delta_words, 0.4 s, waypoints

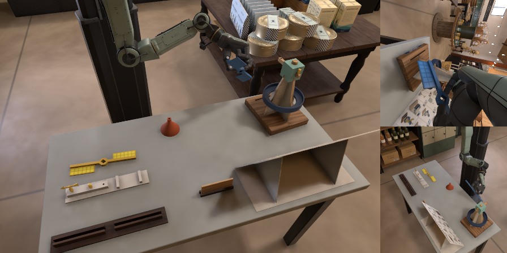R 218 638 902, 22 49 -85, 96 6 28, 15, tips 23 33 128, 24 79 131, 8 54 76, -14 52 67. Camera 876, 0 74 68, 100 0 0

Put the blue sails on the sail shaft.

R right 139 up 29 away 81 tipnear 22 ccw 6 tipright 14 close 14t501513495i502485493m500500500r500500500
